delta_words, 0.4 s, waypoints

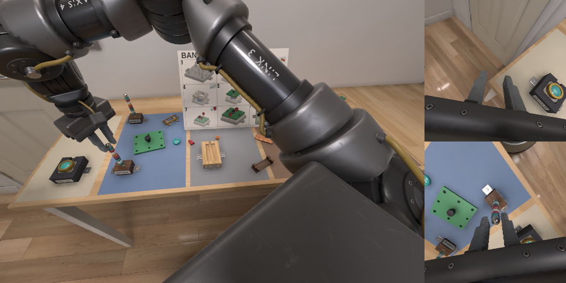R -301 351 303, 0 100 0, -38 0 -92, 21. L -583 382 154, -52 67 53, 72 0 70, 29. Base. Head -35 48. Camera 489, 0 75 66, 100 0 0

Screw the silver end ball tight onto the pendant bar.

R right 1 up 2 ccw 58 tipright 1 L right 0 B500500500
